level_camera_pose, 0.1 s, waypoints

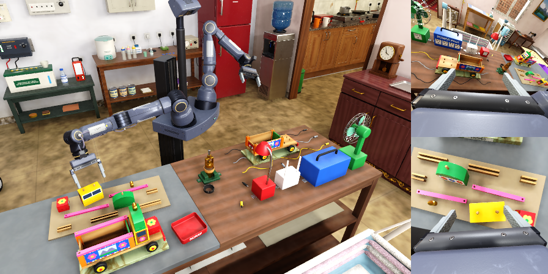R -554 874 1006, 29 90 -33, -76 0 -65, 110. L 291 638 1675, 11 40 -91, -92 -31 -25, 110. Base. Camera 995, 0 53 85, 100 0 0
R362719501529590467424500435110 L573659669511540409408469475110 B500500500

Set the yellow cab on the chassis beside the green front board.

R361719501529590467424500435110 L572659669512540409408469475110 B499499500
